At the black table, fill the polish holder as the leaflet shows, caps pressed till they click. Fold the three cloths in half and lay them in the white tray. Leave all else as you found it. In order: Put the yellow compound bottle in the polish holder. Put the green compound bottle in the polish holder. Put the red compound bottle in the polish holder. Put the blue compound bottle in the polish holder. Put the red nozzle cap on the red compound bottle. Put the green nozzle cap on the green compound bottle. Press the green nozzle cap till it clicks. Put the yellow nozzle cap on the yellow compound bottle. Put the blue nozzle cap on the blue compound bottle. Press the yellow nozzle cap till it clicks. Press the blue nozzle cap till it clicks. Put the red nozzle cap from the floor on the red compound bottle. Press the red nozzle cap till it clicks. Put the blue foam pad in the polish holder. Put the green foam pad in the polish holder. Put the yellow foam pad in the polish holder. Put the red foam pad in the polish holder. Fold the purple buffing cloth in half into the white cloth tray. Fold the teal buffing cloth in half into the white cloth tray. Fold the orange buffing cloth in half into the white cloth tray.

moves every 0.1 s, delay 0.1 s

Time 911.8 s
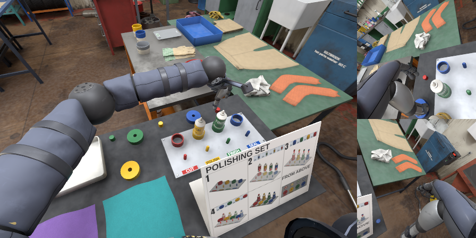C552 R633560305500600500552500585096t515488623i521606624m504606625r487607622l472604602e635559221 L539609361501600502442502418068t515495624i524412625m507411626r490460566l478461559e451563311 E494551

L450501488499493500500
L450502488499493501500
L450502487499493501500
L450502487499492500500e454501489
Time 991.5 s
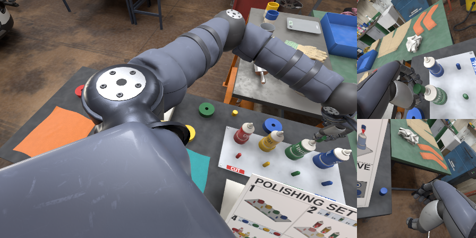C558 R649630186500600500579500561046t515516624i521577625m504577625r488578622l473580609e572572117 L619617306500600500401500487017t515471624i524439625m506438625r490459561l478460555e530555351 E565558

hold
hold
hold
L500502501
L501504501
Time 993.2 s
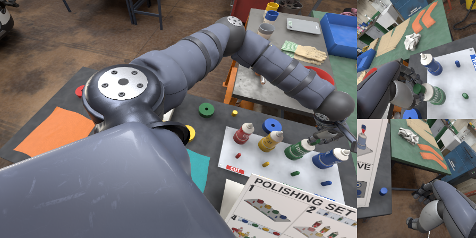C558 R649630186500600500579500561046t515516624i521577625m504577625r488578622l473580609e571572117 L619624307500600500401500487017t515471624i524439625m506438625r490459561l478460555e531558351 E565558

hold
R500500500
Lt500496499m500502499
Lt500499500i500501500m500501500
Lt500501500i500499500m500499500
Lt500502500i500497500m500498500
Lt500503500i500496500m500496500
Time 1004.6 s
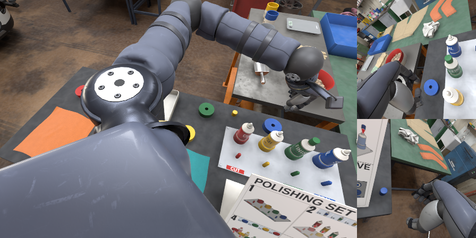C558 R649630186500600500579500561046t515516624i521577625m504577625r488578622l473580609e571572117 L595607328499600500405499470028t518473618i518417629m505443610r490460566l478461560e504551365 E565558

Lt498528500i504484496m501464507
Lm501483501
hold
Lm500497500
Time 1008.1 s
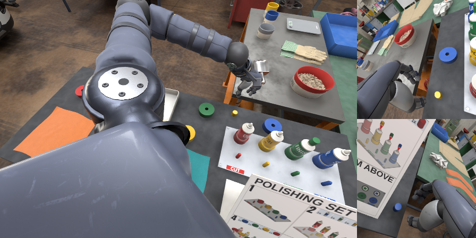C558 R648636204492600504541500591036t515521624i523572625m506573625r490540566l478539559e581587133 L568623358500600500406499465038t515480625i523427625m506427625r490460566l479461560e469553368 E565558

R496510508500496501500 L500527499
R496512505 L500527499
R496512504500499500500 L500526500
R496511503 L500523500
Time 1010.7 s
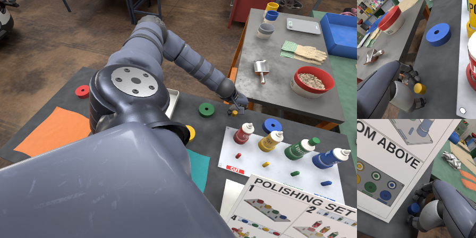C558 R644656209490599504535500594036t515521624i523572625m506573625r490540566l478539559e579596139 L568656358500600500407500464038t515480625i523427625m506427625r490460566l479461560e479565367 E565558

Rt500503500i500497500m500498500 Lt500495499i500502500m500502500r500500499l500500499
Rt500505499i500499500m500499500r500500499l501500499 Lt500498500i500502500m500502500r500500501l501500500
Rt500501500i500497500m500497500r500500499l501500500 Lt500499500i500501500m500501500r500500501
Rt500503500i500496500m500496500r500500501 Lt500494499i500506499m500505499r500500499l500500499
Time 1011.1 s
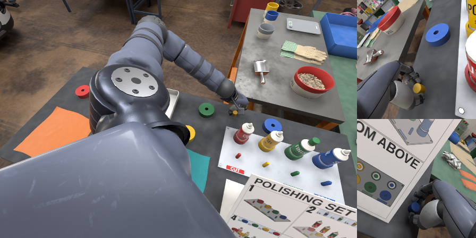C558 R644656209490599504535500594025t515527624i524567625m506568625r490540566l478539559e579596139 L568656357500600500407500464025t515473624i523432625m506432625r490460566l479461559e479565367 E565558

Ri500495500m500496500r500500501l500500501 Lt500497500i500503500m500503500r500500499l499500500
Rt500499500i500499500m500501500 Lt500498500i500501500m500501500l499500500
Rt500504499i500498499m500499499r500500499l500500499 Lt501495498i500503499m500502499r500500499l500500499
Rt501508498i499497499m500497499r500500497l501500497 Lt501490497i499505498m500504498r500500497l501499497
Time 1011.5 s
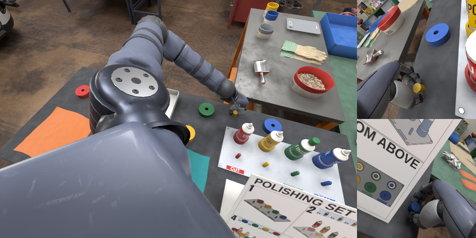C558 R644656209490599504535500594020t515529624i524563625m506564625r490540566l479539560e579596139 L568656357500600500407500464019t515470624i524436626m506436625r490460565l478461559e479565367 E565558

Rt500504499i500499499m500498499
Ri500498500m500499500r500500497l501500497 Lr500500497l501499497
Rm500498500r500500497 Lr500500497
Rt500504499i499497499r500500497l500500498 Li500505499l500499498
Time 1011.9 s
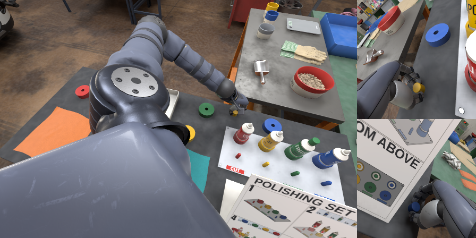C558 R644656209490599504535500594018t515530624i524563625m506564624r490540563l479539557e579596139 L568656357500600500407500464017t515468624i523436625m506437624r490460562l479460556e479565367 E565558

Rr500500497l500501498 L500498500r500500497l500500498
Rt501506499i499497499m500497499 L500493500
Rr500501498l500501498 L500486500r500499497l500499498
Rr500501498 L500478499
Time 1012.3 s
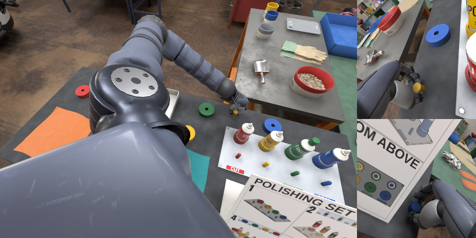C558 R644656209490599504535500594018t515530624i523563625m506563625r490540560l479540554e579596139 L568655357500600500407500464016t515468624i524436625m506437624r490460559l479460554e479565367 E565558

Ri500496499 L500471500
Rm500497499r500501498l500501499 L500465500r500499499l500500499e491483502
L500461500
Rt500507499r499501499l500501499 L500460499
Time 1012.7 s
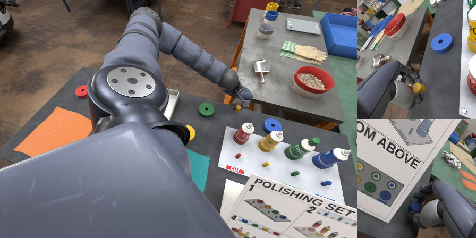C558 R644656209490599504535500594017t515530624i524562625m506563625r490541558l479541552e579596139 L568643357501600500407501464016t515468624i524436625m506437624r490459557l478458552e475559368 E565558

Rr499501499 L501461498r499499499
Rm500496498 L504463493500501501500
Rt501508498i499496499m500496499r500501499 L508466487
L513471479500502500500
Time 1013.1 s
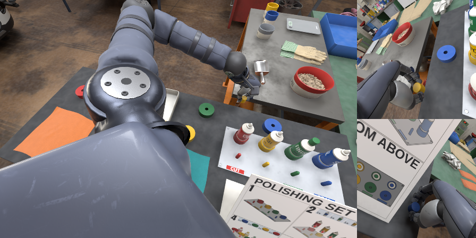C558 R644656209490599504535500594017t515531624i524562625m506563625r490542557l478542551e579596139 L569626356500600500407500464016t515468624i524436625m506437624r490458556l478459551e472554368 E565558

L517477473500503500500
L519481471500504500500e526495501
Rm500496498 L519482470500504501500e527494501
L519485469500503501500e529496500
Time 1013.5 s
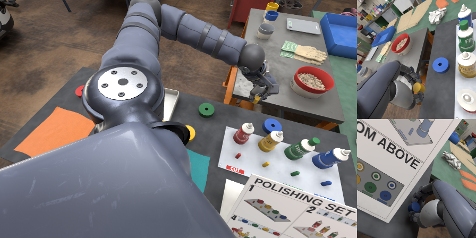C558 R644656209490599504535500594017t515531624i524562625m506563625r490543556l478542551e579596139 L576616346500600500405500468016t515468624i524436625m506437624r490458556l478459551e479552368 E565558

L519489467500503500500e531499498
L519494466500503500500e534500496
L520498466500503500500e536500494
L520500466500503500500e535502493
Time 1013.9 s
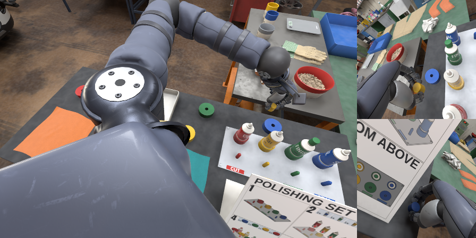C558 R644656209490599504535500594017t515531624i524562625m506563625r490543556l478542551e579596139 L584610332499600500404500473016t515468624i524436625m506437624r490458556l478459551e492551368 E565558

L519502467500503499500e534503491
L516509472500503499500
L512515480
L506517490
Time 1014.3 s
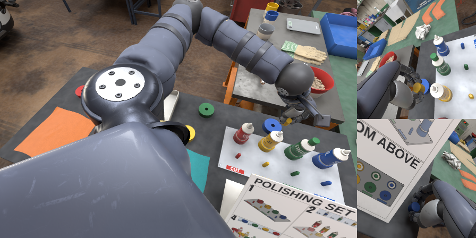C558 R644656209490599504535500594017t515531624i524562625m506563625r490543556l478542551e579596139 L592612318500600501403500477016t515468624i524436625m506437624r490458556l478459551e506553364 E565558

L501515497
L499509500
Lt502492498i499506498r500499500
L500500500
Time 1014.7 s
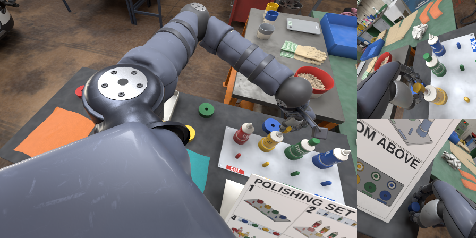C558 R644656209490599504535500594017t515531624i524562625m506563625r490543556l478542551e579596139 L594618315500600501403500478016t515468624i524436625m506437624r490458556l478459551e510556363 E565558

hold
hold
L499502501
L498504501
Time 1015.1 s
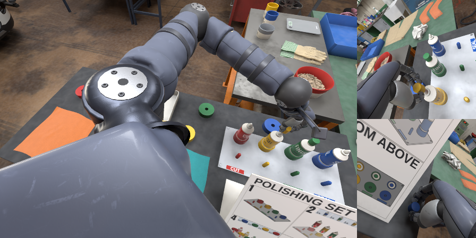C558 R644656209490599504535500594017t515531624i524562625m506563625r490543556l478542551e579596139 L594618315500600501403500478016t516469624i524437625m506437624r490457556l478459551e510556363 E565558

L498506501
L499506500
L500505500
L501505500
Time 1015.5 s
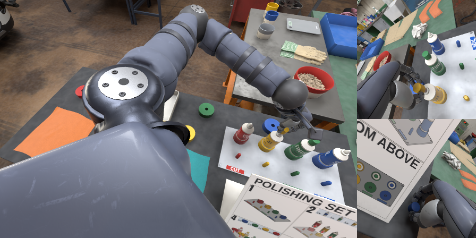C558 R644656209490599504535500594017t515531624i524562625m506563625r490543556l478542551e579596139 L593621315500600501403500478016t516469624i524437625m506437624r490457556l478459551e509557363 E565558

L500505500
L500506500
L500506500
L500505500
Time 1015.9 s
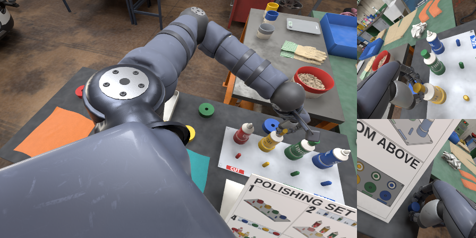C558 R644656209490599504535500594017t515531624i524562625m506563625r490543556l478542551e579596139 L593623315500600500403500478016t516469624i524437625m506437624r490457556l478459551e509559363 E565558

Lm500502500
L500501500
hold
hold
Lt500496499i499503500m500501500
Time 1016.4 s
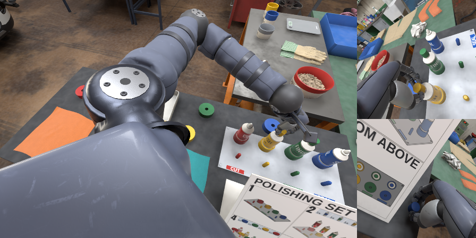C558 R644656209490599504535500594017t515531624i524562625m506563625r490543556l478542551e579596139 L593624315500600501403500478016t516469624i524437625m506438625r490457556l478459551e509559363 E565558

Lt499500500i500501500m500500499
Lt500502500i500499500m500498500
Lt500503500i500497500m500497500
Lt500503500i500496500m500496501
Lt500503500i500496500m500496500
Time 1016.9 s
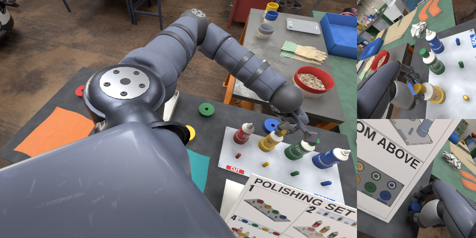C558 R644656209490599504535500594017t515531624i524562625m506563625r490543556l478542551e579596139 L593624315500600501403500478020t515471624i524435625m506436625r490457556l478459551e509559363 E565558

Lt500503500m500496500r500502503l500501501
Lt500503500i500498500m500497500r500503504l501502505
Ri500497499m499495498 Lr500502507l500501504
Ll501501503
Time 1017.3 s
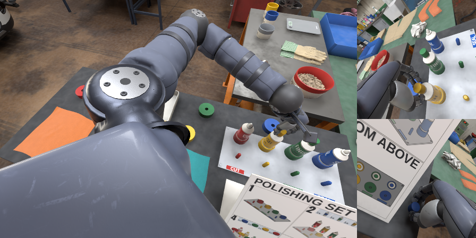C558 R644656209490599504535500594017t515531624i524562625m506563625r490543556l478542551e579596139 L593624315500600501403500478028t515475624i524431625m506431625r490459559l478460553e509559363 E565558

Lr500500504l500500502
hold
Lr500500502l500500502
hold
Ll501500502
L500498500r500500501
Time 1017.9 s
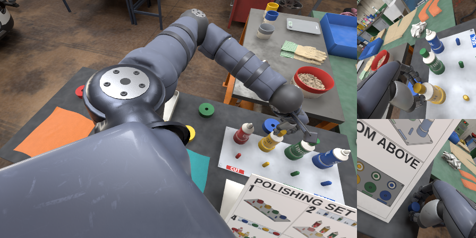C558 R644656209490599504535500594017t515531624i524562625m506563624r490543556l478542551e579596139 L593624315500600501403500478030t515476624i524431625m506430625r490460565l478461558e509559363 E565558

L500495500
L500490500
L499486500e500491501
L499487500500500497500e494492504
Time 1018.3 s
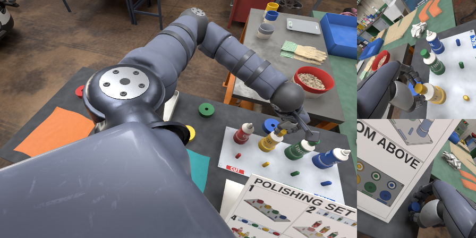C558 R644656209490599504535500594017t515531624i524562625m506563624r490543556l478542551e579596139 L593622315500600500403500477030t515476624i524431625m506430625r490460566l479460559e509559363 E565558

L498491500499500491500
L497494501499500487500
L497495502499500486500
Rt500509498i499497500 L497496501499500486500
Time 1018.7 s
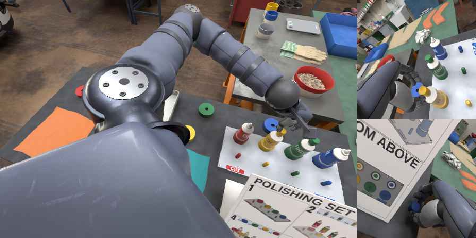C558 R644656209490599504535500594017t515531624i524563625m506563624r490543556l478542551e579596139 L593618316512599500403511478030t515476624i524431625m506430625r490460566l479460559e504558365 E565558

L497498500499501488500
L498498500499501490500
Rt499506498m500497499 L499498501499500492500
L499499501500500495500
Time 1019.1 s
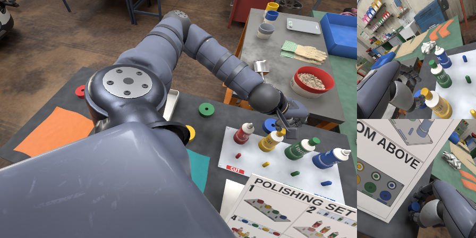C558 R644656209490599504535500594017t515531624i524563626m506563624r490543556l478542551e579596139 L593616316529596498407528478030t515476624i524431625m506430625r490460566l479460559e497562366 E565558

Rr500500501 L499500500500500498500
Rt500506498i500497499 L500500500
hold
hold
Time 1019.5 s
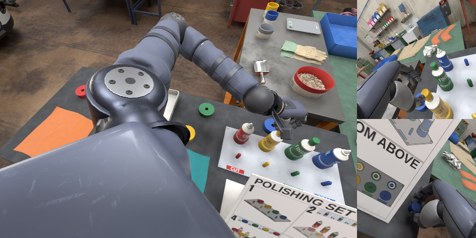C558 R644656209490599504535500594017t514531624i524562626m506563625r490542557l478542551e579596139 L593616316534594498408532478030t515476624i524431625m506430625r490460566l479460559e495563366 E565558

hold
Li500499500
Lt515496501i501489501m500495502r500500501
Lt540476493i502464497m500478504r500502514l500501506
Lt550455477i502446486m500446497r497477546l496493529
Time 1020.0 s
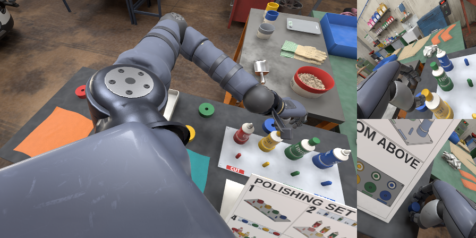C558 R644656209490599504535500594017t514530624i524562625m506563625r490542557l478542551e579596139 L593616316534594498408532478032t519475624i524428626m506429626r490460566l479460559e495563366 E565558

Lt535441461i502443473m498432482r493425548l487460544
Lt501441455i500465479m498445476r493396512l480423522
Li500486489m498476485l483429498
Lt490483486i500494494m499490491r500475487l495463487
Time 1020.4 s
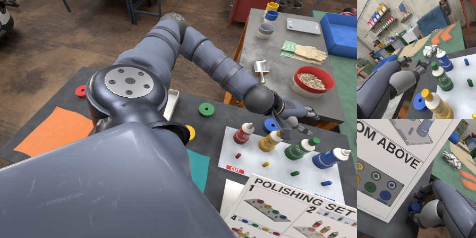C558 R644656209490599504535500594017t514530624i524562625m506563625r490542557l478542551e579596139 L593616316534594498408532478039t570414588i527363604m505358613r483391620l464422606e495563366 E565558

Lt496498500i497507507m500503502r500499498l500488491
Lt499514510i491535523m499544519r501524514l502503502
Lt490529514i491569528m500591503r504571509l507539513
Rt502507499l501500501 Lt478541508i495577515m502593465r507592474l515573495
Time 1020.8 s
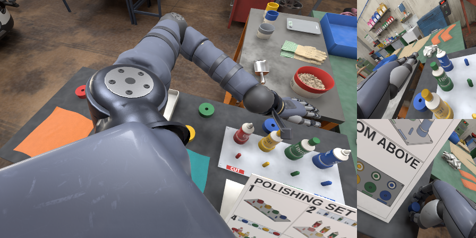C558 R644656209490599504535500594017t514530624i524562625m506563625r490542557l478542551e579596139 L593616316534594498408532478018t557401579i522371611m504363616r483368608l460382591e495563366 E565558

Lt468544498i499556501m503556453r506566452l515568466
Lt475531492i500528496r503525457l504537458
Lt487515494
Lt494504496i500502499m500500494r500501493l504500492
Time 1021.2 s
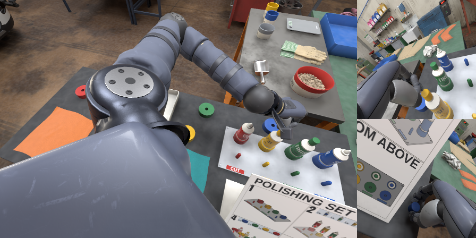C558 R644656209490599504535500594017t515531624i524562625m506563625r490543557l479542552e579596139 L593616316534594498408532478000t528450585i517448626m506456580r490459574l474462569e495563366 E565558

Lt498502499i500502500r500500496l502500497
L500502500t498502499i500501500
L500504500
L500506500500499500500
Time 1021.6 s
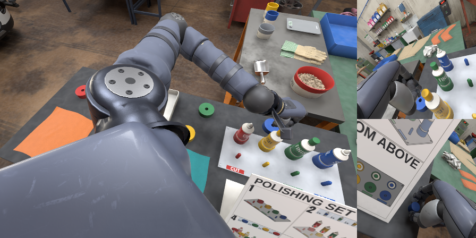C558 R644656209490599504535500594017t515531624i524562625m506563625r490543557l479542552e579596139 L593616316534594498408532478000t522455581i517451625m506456575r490460566l478462560e495563366 E565558

Rt500507498i499497499m500496499r500500499l500500499 L500508500i500501500
L500507500
L500504500501500499500
Rt500508498m500495498 L500502499
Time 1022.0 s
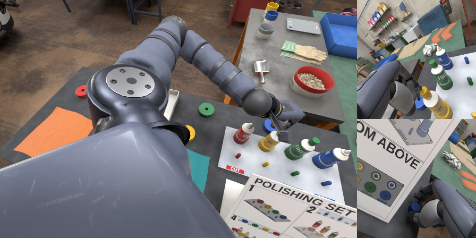C558 R644656209490599504535500594017t515531624i524563625m506563625r490542557l478542551e579596139 L593619316534594498408532477000t521456580i517453624m506456575r490460566l478462560e495565365 E565558

Ri500496499r500501499
hold
hold
L500501500
